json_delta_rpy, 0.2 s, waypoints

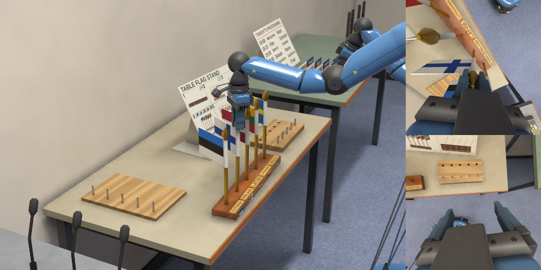R 462 -335 1094, 42 -13 -90, 2 -99 15, 94. L 673 288 1058, 0 0 -100, -65 76 0, 24. Base. Camera 23 2106 1865, 36 -84 -40, -92 -39 -1

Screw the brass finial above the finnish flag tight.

{"right": {"position": {"x": 1.7, "y": 0.5, "z": -0.6}, "rotation": {"roll": 0.0, "pitch": 0.1, "yaw": 0.0}}, "left": {"position": {"x": 0.3, "y": 0.0, "z": -5.3}, "rotation": {"roll": -0.3, "pitch": 0.4, "yaw": -16.5}, "grip": 0.01}}
